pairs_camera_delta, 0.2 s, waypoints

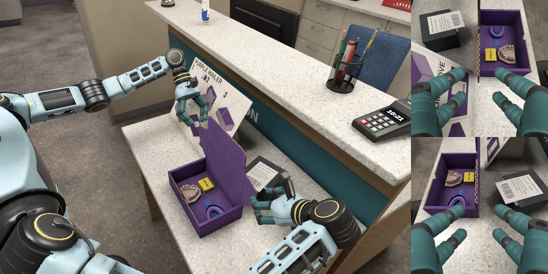R 154 170 680, -38 6 92, 87 -32 38, 36, tips 19 -26 131, 19 26 131, -19 26 131, -19 -26 131. L -32 -61 913, 32 95 4, -88 31 -37, 36, tips 19 26 132, 19 -26 131, -19 -26 131, -19 26 131. Base. Camera 746, 0 -76 -65

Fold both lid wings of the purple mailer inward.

R: position x=+0 y=+0 z=+0 grip=+1 thumb thumb_x=+0 thumb_y=+1 thumb_z=+0 index index_x=+0 index_y=+0 index_z=+0 middle middle_x=+0 middle_y=+0 middle_z=+0 ring ring_x=+0 ring_y=-1 ring_z=-1 | L: position x=+2 y=+2 z=+0 rotation rx=+0.3 ry=-0.1 rz=-0.4 grip=+1 thumb thumb_x=+0 thumb_y=+0 thumb_z=+0 index index_x=+0 index_y=-1 index_z=+1 middle middle_x=+0 middle_y=+0 middle_z=+0 ring ring_x=+0 ring_y=+0 ring_z=+0 | base forward=+0 left=+0 turn_left=+0.0
